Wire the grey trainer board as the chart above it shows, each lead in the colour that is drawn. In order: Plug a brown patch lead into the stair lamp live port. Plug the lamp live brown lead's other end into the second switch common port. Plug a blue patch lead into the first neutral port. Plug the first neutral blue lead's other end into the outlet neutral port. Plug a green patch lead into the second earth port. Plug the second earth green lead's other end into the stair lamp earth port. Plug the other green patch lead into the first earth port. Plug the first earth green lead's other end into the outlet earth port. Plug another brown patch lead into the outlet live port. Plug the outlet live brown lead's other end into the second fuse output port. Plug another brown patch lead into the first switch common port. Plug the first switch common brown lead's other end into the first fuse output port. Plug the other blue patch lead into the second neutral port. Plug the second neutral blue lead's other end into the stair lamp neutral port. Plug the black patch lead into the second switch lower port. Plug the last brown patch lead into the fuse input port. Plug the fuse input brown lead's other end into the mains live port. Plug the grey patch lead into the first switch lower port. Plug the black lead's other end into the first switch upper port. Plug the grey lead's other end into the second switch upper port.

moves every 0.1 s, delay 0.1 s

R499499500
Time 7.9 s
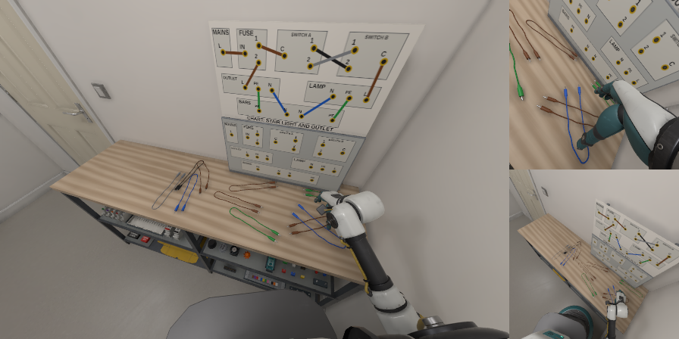C544 R568644341500600500490500600096t515488623i521606624m504606625r487607622l472604602e584625244 E494544

Rm500498500
Ri498500500m500481499r500489501l500498501
Ri496500500m500456485r500458494l502476507
Ri495500500m502444462r502436467l506446496
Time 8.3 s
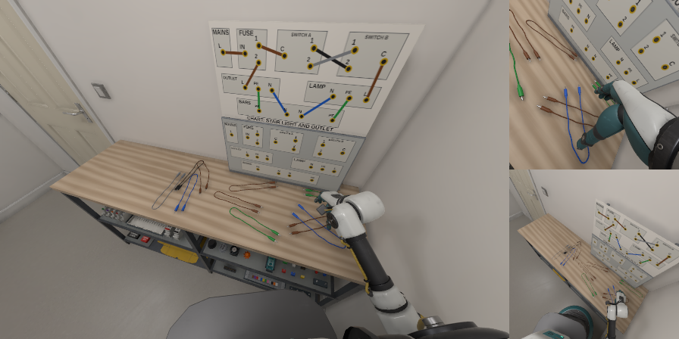C544 R568644341500600500490500600096t515488623i520606624m504595625r487600622l472603603e584625244 E494544

Rm502457456r503448447l507438468
Ri498500500m502481467r502476454l504461454
Rr501496475l502487462
Rm500499493r500500493l500501484
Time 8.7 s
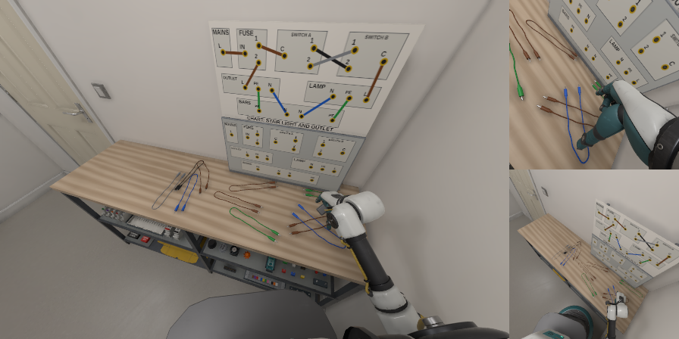C544 R568644341500600500490500600071t515488623i516604624m506544580r490540571l478538570e584625244 E494544

Rt500501500i499499500m500500496r500500496l501500495
R499501504499498500500t500511501i499489501l501500497
R500505511497495499500t500512501
R501510520494491499500t500514499i500485496l500500499
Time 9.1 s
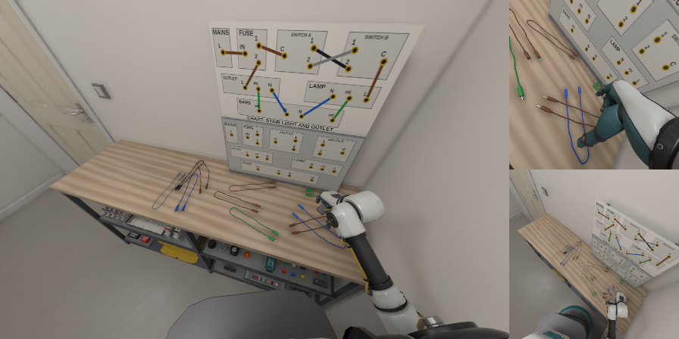C544 R568645342500600499489501599062t515494624i515598625m506544575r490540566l479539560e584625244 E494544

R502515526491487499500t500512494i500487489
R503516528490486500500t500513486i501486483
R503515526491486500500t500511484i501489486
R502510518494490500500t501510488i502490493
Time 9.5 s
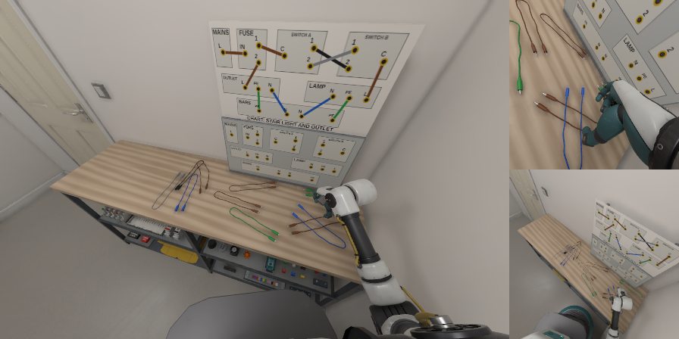C544 R570650351501599488473512596036t515511615i515580612m506544575r490540566l479539560e581625257 E494544

Rt501512494i501490498
Rt501510498i501490500
Rt501510499i500495500
R499498499t500502500i500499500
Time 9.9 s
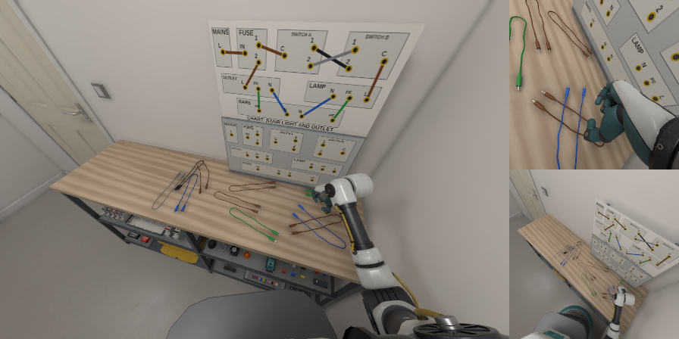C544 R570653354502599484467515593017t517524607i517568608m506544575r490540566l478539560e579624263 E494544

Rt500502498i501494497m500500498r500500499l500500499
Rt500499500i500498500m500500499r500500501l501500500 B502504502
Rt501502500 B507513505
Rt501505499i501495499r500500499l500500499 B513524509
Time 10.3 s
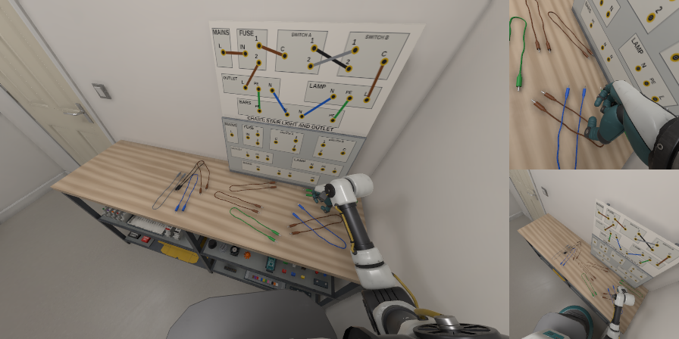C544 R570653354502599485467515593013t517526606i518565607m506544573r490540566l479539559e578624264 E494544

Rt501501500i500500501m500500501r500501500l500501500 B518535513
Rt500501500r500501500l500501500 B523545517
Rt500499501i499503501r500500501l500500501 B526553520
B529557522
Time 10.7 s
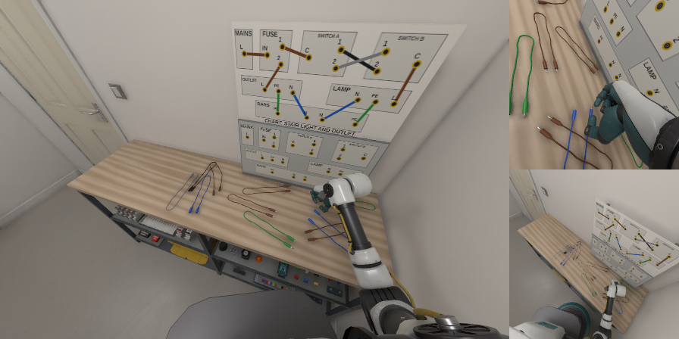C544 R569652354502599485467515593010t518529606i518564608m506544574r490541566l479540560e579624263 E494544

B530560523
B531561523
B529559522
B527555521
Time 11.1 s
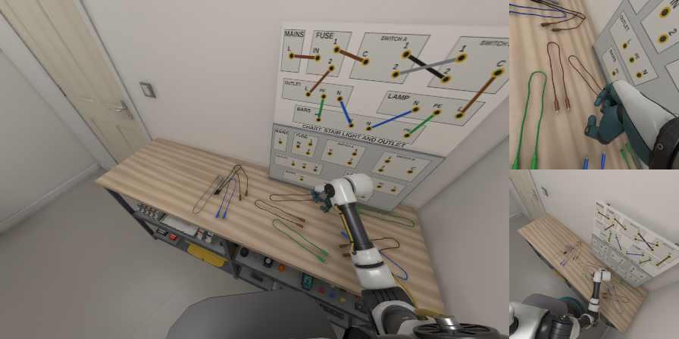C544 R570652354502599485467515593011t518529606i517565608m506544574r490540566l478539560e582624261 E494544

B524549519
B521542517
B517532513
B511521508
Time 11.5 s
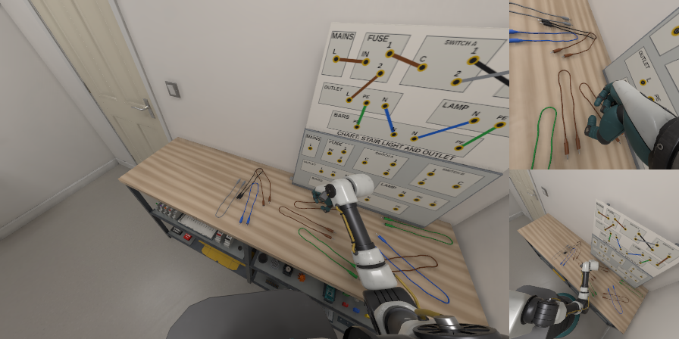C544 R571652354503599485467515593011t518529606i517565608m506544574r490540566l478539560e583624261 E494544

B505509503
hold
hold
hold
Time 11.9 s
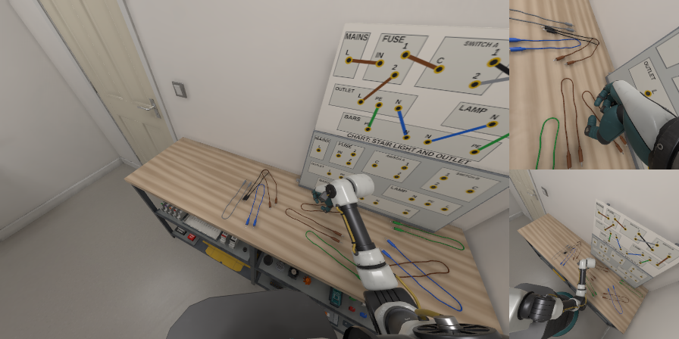C544 R571652354502599485467515593011t518529606i517565608m506544574r490540566l478539560e580624263 E494544

hold
hold
hold
hold
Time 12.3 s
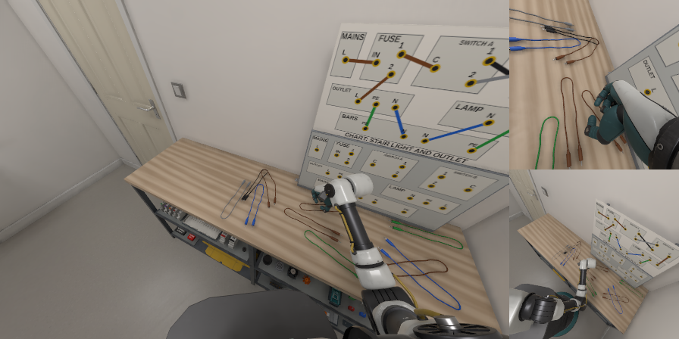C544 R570652354502599485467515593011t518529606i517565608m506544574r490540566l478539560e578624263 E494544

hold
hold
hold
hold
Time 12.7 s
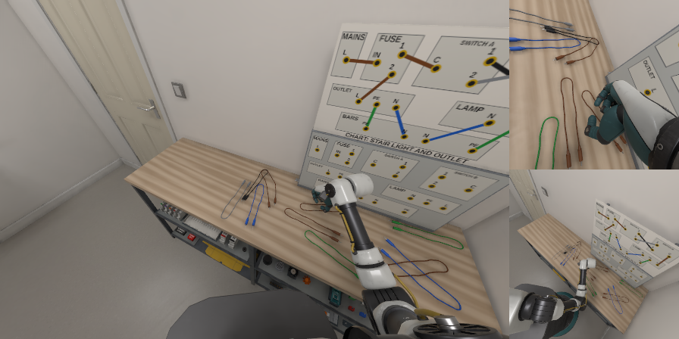C544 R570653354502599485467515593011t518529606i517565608m506544574r490540566l478539560e578624264 E494544

E495500
E476499
E445498
E410497
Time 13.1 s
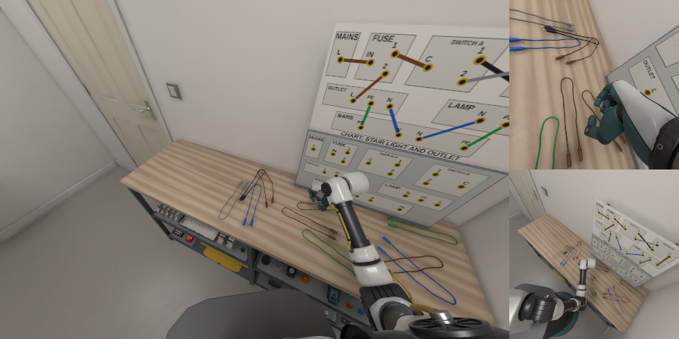C544 R565653357503599485463515592011t518529606i517565608m506544574r490540566l478539560e577624267 E492544

E380497
E364496
E363496
E376496
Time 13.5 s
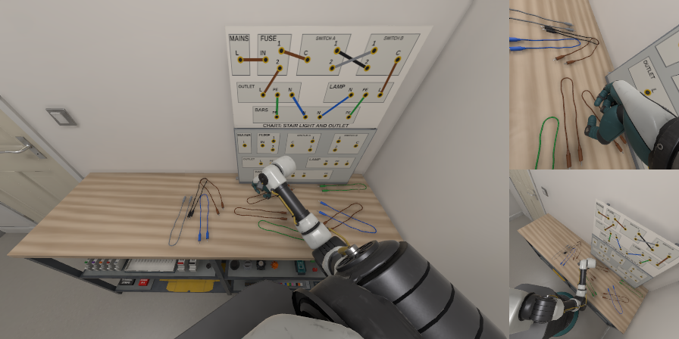C543 R499653372510599488425515564011t518529606i517565608m506544574r490540566l478539560e552624297 E464543

E404497
E440498
hold
hold
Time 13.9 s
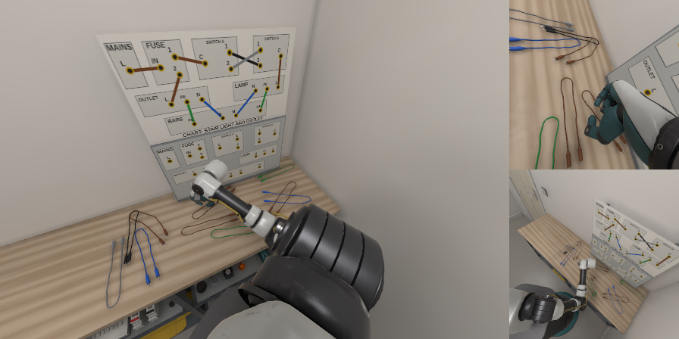C542 R446653360514599493406515530011t518529606i517565608m506544574r490540566l478539560e523624311 E442543

hold
hold
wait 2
R491504495496497501500
R481511491492494503500
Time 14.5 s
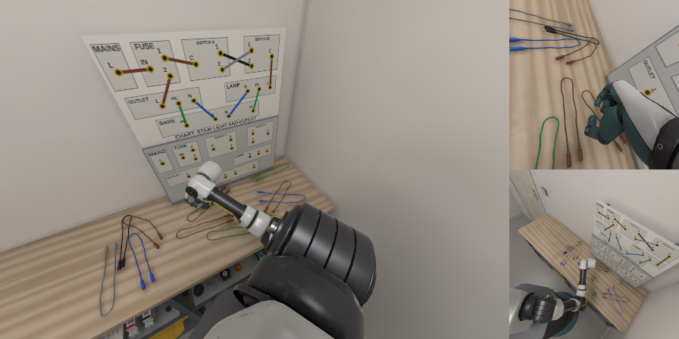C542 R443653358514599493405515528011t518529606i517565608m506544574r490540566l478539560e521624312 E440543

R467520485486490505500
R458526481483487507500
R452530477480485509500
R452530475480485510500
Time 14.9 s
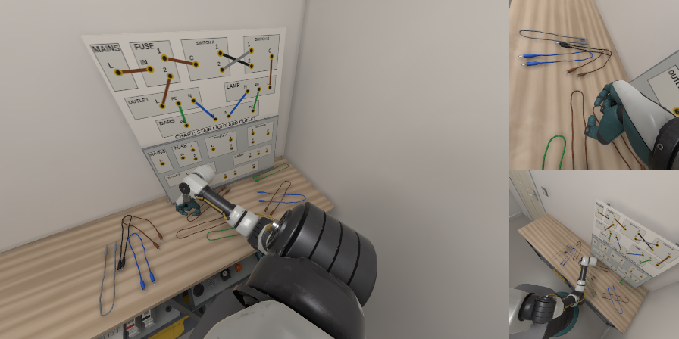C542 R430661352509597476401512512011t518529606i517565608m506544574r490540566l478539560e511624311 E440543

R458526475482487509500
R465523477485490508500
R479522485491494506500
R491522491495497503500
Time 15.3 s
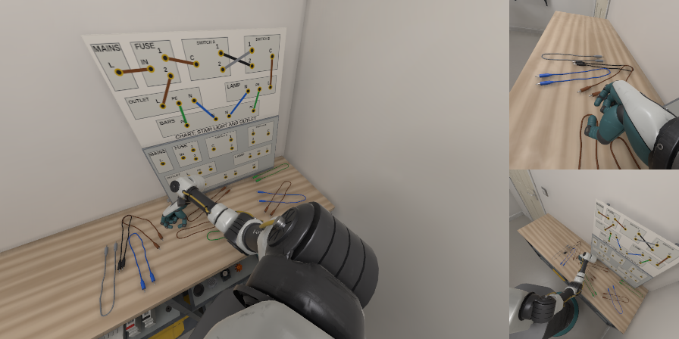C542 R415672343505589455400502494011t518529606i517565608m506544574r490540566l478539560e494619312 E440543

R499515497
hold
hold
hold
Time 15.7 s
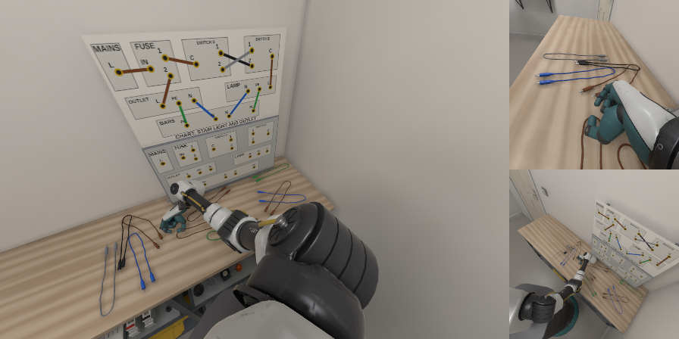C542 R413677342504588453400500492011t518529606i517565608m506544574r490540566l478539560e489617313 E440543

hold
hold
R500498498
R500497498
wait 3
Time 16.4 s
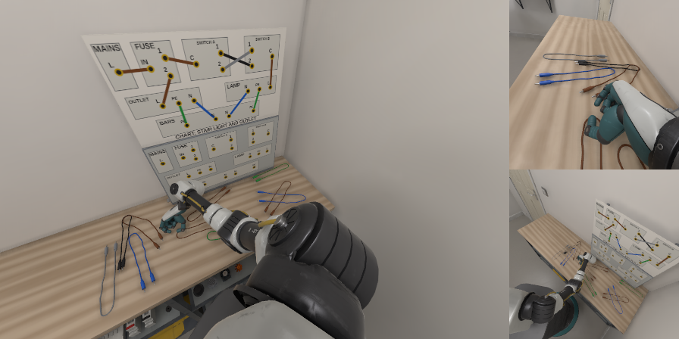C542 R413677342504588453400501492011t518529606i517565608m506544574r490540566l478539560e489617313 E440543

hold
R501500498500500501500
R500503498
R500505498
R499505498
R500504498
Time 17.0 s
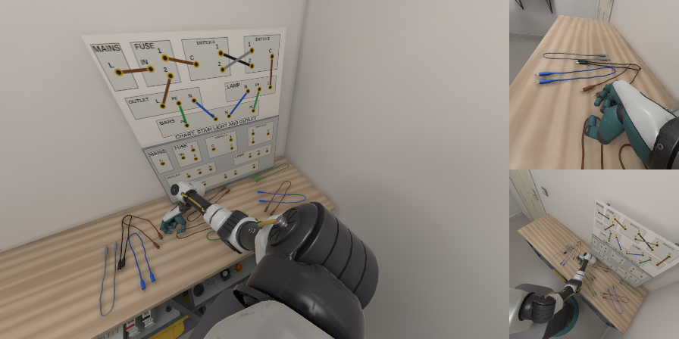C542 R413678341503588453400500492011t518529606i517565608m506544574r490540566l478539560e489617313 E440543

R500505499
R500504499
R499505499
R499504498
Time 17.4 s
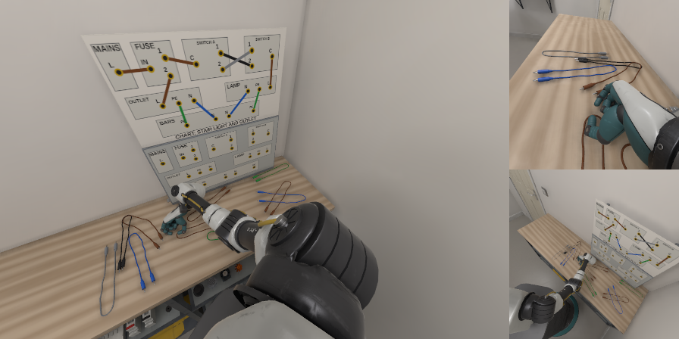C542 R413681341503588453400500492011t518529606i517565608m506544574r490540566l478539560e488616313 E440543

R500504498
R500505498
R501505499
R500505499
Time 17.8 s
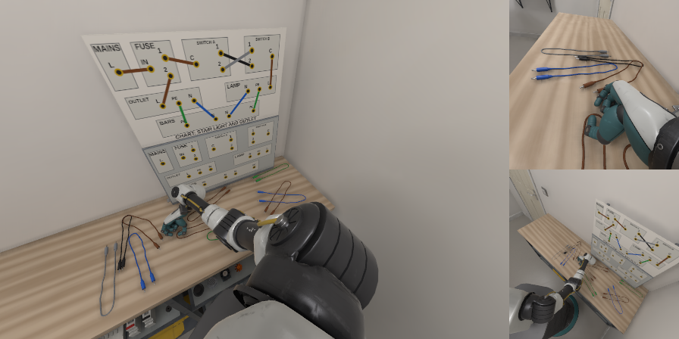C542 R413683341503588453400500492011t518529606i517565608m506544574r490540566l478539560e487615313 E440543

R501504499
R500504498
R500505498
R500505498
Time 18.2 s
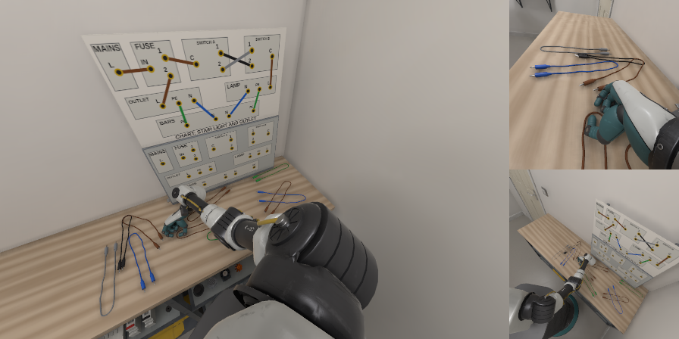C542 R413686341503588453400500492011t518529606i517565608m506544574r490540566l478539560e485614313 E440543

R501498499
hold
hold
hold
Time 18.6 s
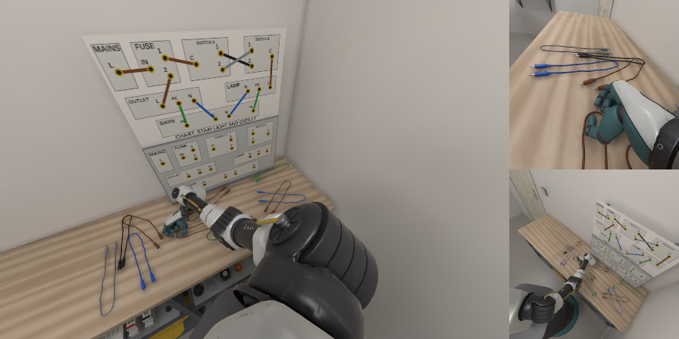C542 R413686341503588453400500492011t518529606i517565608m506544574r490540566l478539560e485614314 E440543

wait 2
R500499498t499502500i500498500
R500500499t500505500i501495500
hold
Ri501495500
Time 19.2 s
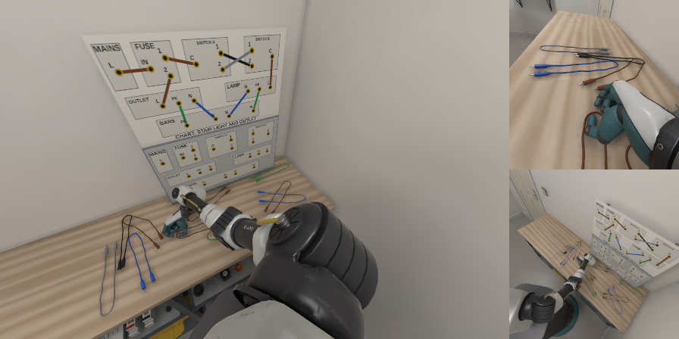C542 R413686341503588453400500492009t518530606i518564608m506544574r490540566l478539560e484613314 E440543

Ri500495500
R500500498i500495500
Rt499497500i500495500
R501500498i500496500
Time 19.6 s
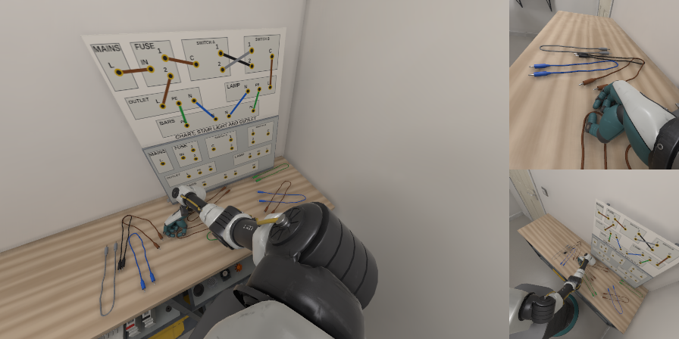C542 R413686342503588453400500492002t518534606i518558607m506544574r490540566l478539560e484613314 E440543

Ri500496500
Ri500496501
Rt500501500i500499499l501500499
Rt500506498i501496497m500500498r500500497l501500497
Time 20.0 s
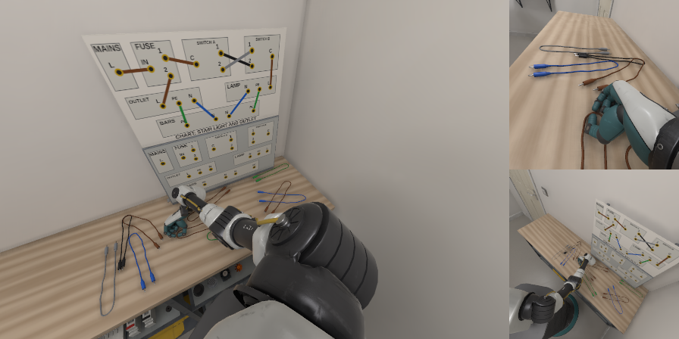C542 R412686341503588453400499492002t518531606i519553608m506543574r490540566l478539560e484613314 E440543

Rt501510497i502493496m500500497
R497496495i501493496m500500497r500500497
R491489488t500507498i501494498m500500497r500500497l501500497
R485485480m500500497r500500497
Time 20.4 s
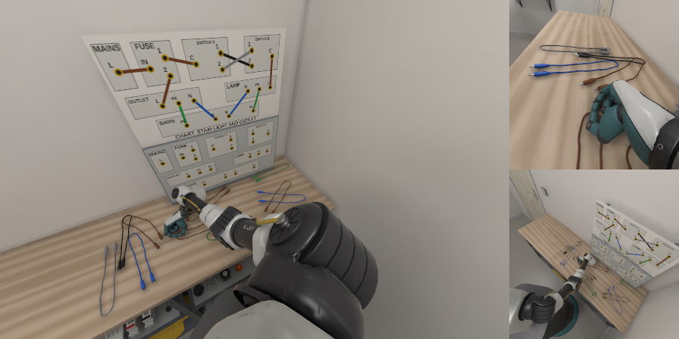C542 R412686341503588453400500492000t518536605i520550606m506543571r490540563l479539557e484613314 E440543

R481485473t500504499i501496499m500500497
R478489470i498497499m500500497r500500497l500500498
R475494466t500504499m500500497l500500498
R473497465i499497498m500500497r500501497
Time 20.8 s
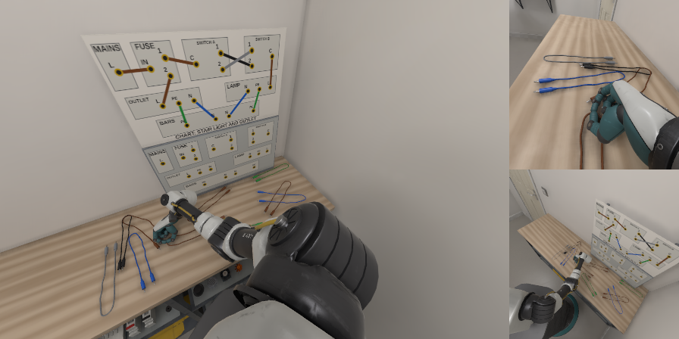C542 R405682331503588453400500492000t517537606i520549607m506544567r490540560l479539554e484617307 E440543

R471498463t501505498l500501498
R471498463i501496498m500501498
R472498463r499501499
R473498465500500500500r499501499l500501499
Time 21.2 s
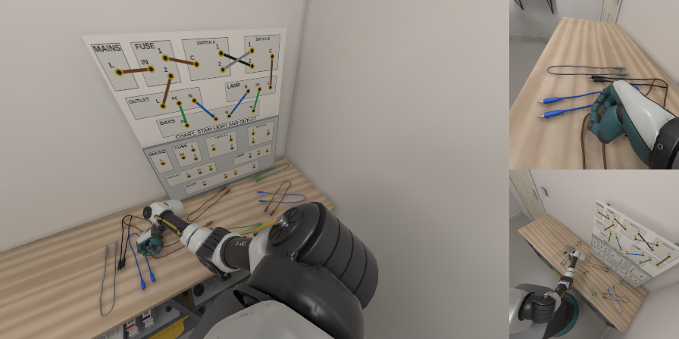C542 R394682318503588453400500492000t517537606i520549607m506544564r490541558l479540552e478617299 E440543

R475499468r500502499
R478503472t501505498
R482510476500500500500r500501500
R488512482t501504498i500498498m500500501l500500501
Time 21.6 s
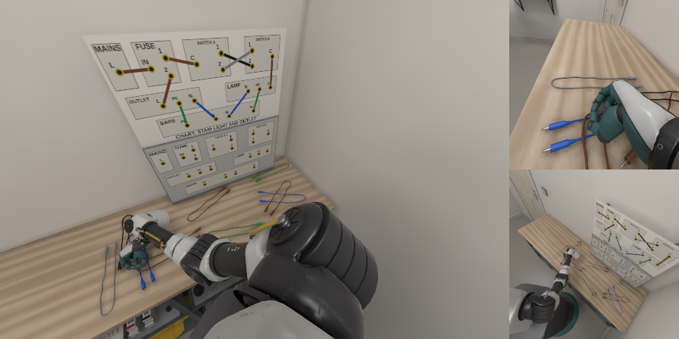C542 R385683307504588453400500492000t517537606i520549607m506545564r490543557l478541551e471615293 E440543

R493507490t501499499i499505499m500499504r500498503l501498502
Rt501493501i498513500m500498508r500498506l500499504
Rt501491501i498515501m500499509r500499504l501498507
R501495499t500492501i498512501m500498504r500500503
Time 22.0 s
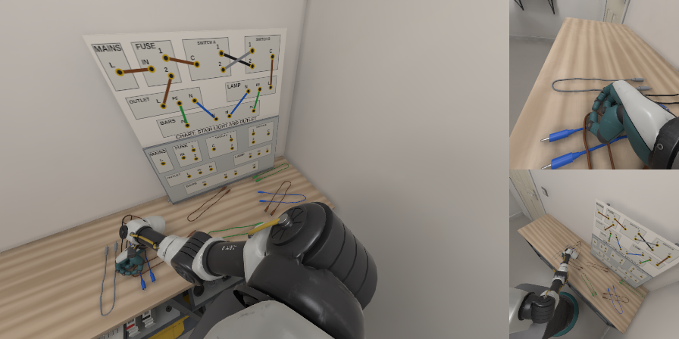C542 R382686304504588453400500492001t518534606i519557607m506543570r490541561l478540554e466611292 E440543

R501491499m500500502r500500502
R501489498m500501501r500500502
Rr500500502l500500501
Rr500500502
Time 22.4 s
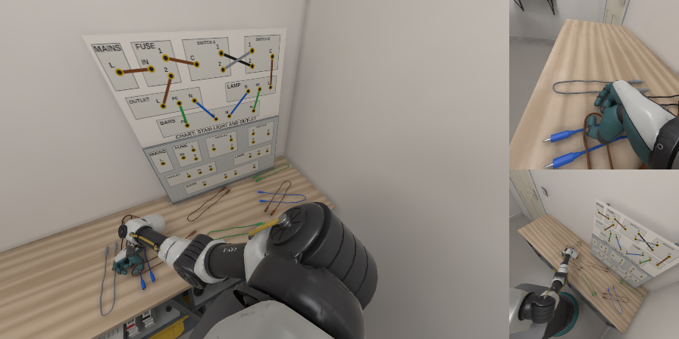C542 R383683304504588453400500492011t518529607i517566608m506543573r490541563l479539559e468613291 E440543

R500498499r500500502
hold
R500497499
R501489499
R503480502502498501500r500499501
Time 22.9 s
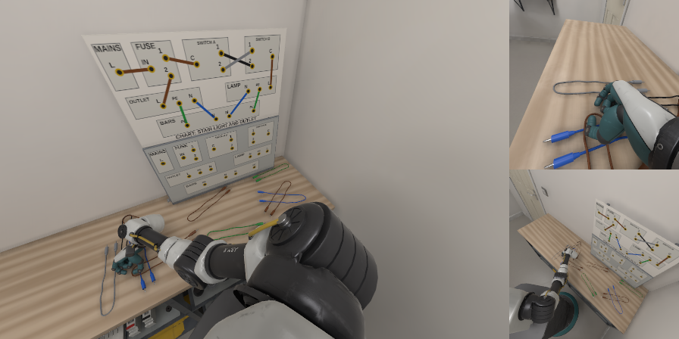C542 R383683304504588453400500492012t518528607i517566608m506543574r490541565l479539560e468613291 E440543

R510476516508495504500
R520481532514491508500
R529490546520487510500
R533497552523485511500
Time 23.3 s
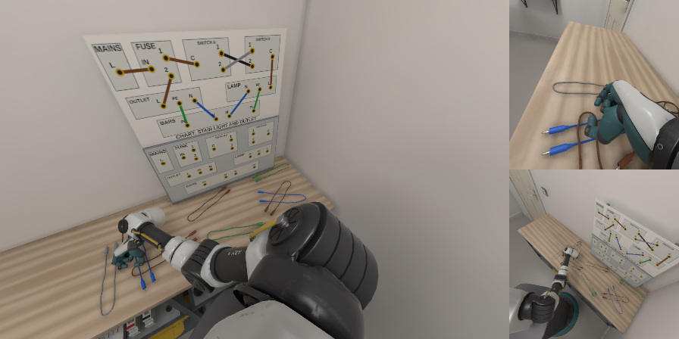C542 R386676309502592461401496486012t518528607i517566608m506543574r490540566l479539560e473617290 E440543

R534499553523485510500
R534499553523486510500
R536498554524486510500
R536498553524487510500
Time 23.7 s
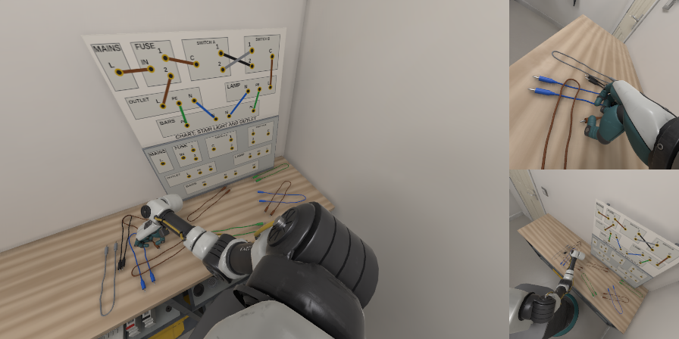C542 R398676331493599489407490466012t518528607i517566608m506543574r490540566l479539560e484622297 E440543

R536497552524487509500
R535497550524487509500
R531498545523487508500
R527500538521489506500
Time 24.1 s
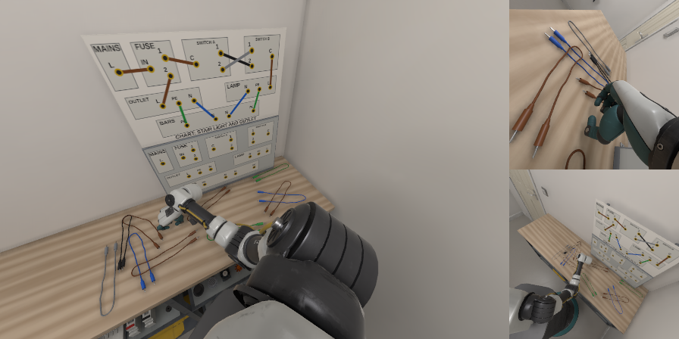C542 R410675352480596518415492447012t518528607i517566608m506543574r490540566l479539560e497624305 E440543

R518508526515492504500
R510515514509495503500
R504513505
R501505501502499501500
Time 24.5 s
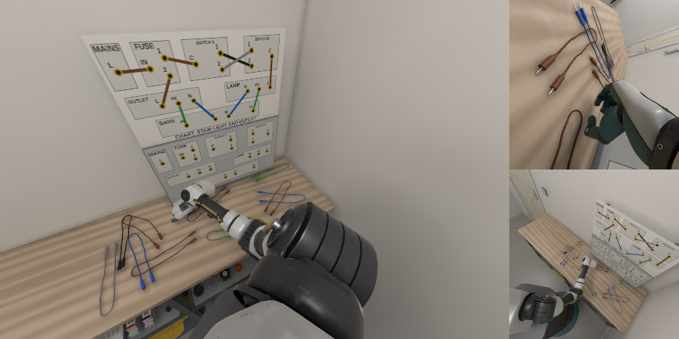C542 R417678364471589535423499437012t518528607i517566608m506543574r490540566l479539560e504624309 E440543

R500500499501500500500
hold
hold
R500504497
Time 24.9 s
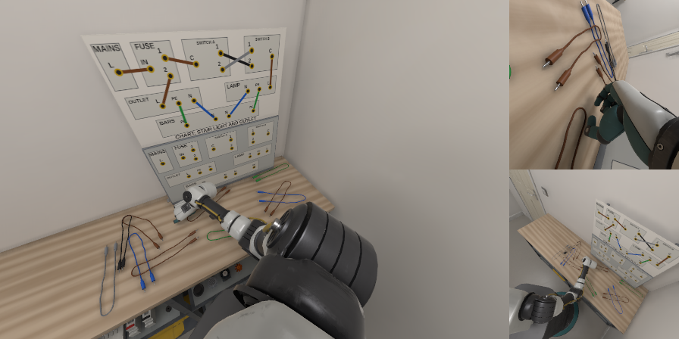C542 R418680365470588536423500436012t518528607i517566608m506543574r490540566l479539560e505624309 E440543

R500510496
R500513497
R500511498t500505499i501495500
R500507499
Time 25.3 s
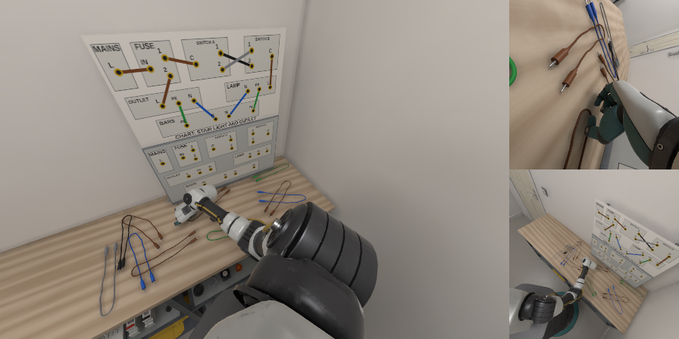C542 R418684364470588536423500436011t518528607i517566608m506543574r490540566l479539560e504624309 E440543

R500504498
Rt500502500i500495500
R501501499500500499500
R501500499t500501500i500496500
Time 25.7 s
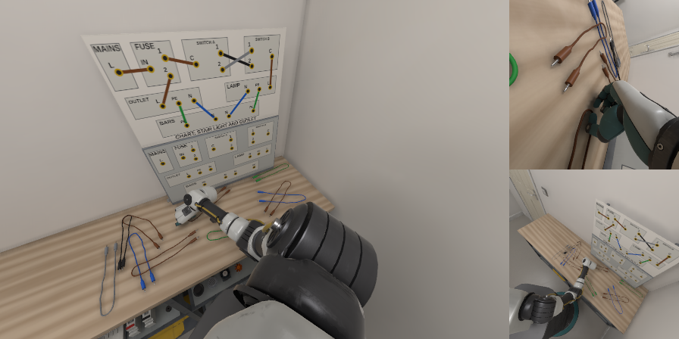C542 R417685364470588536423500436003t518533606i518560607m506543574r490540566l479539560e503624309 E440543

Rt500502500i501496500
Rt500503500i501496500
Rt500503500i500496501
Rt500503500i500496501
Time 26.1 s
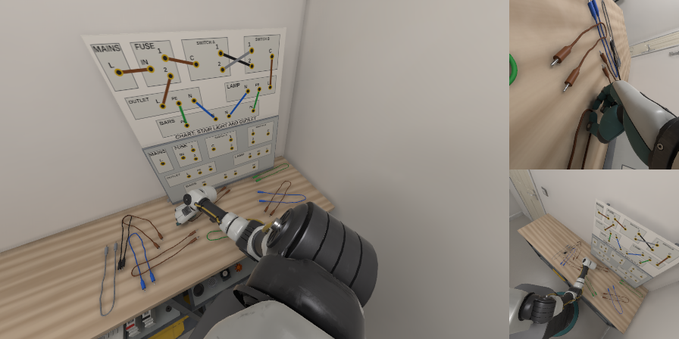C542 R417685364470588536423500436000t518536606i519556607m506544574r490540566l479539560e503624309 E440543

Rt500503500i500496500
Rt500503500
Rt500504500i501496499
Rt500504500i501496500
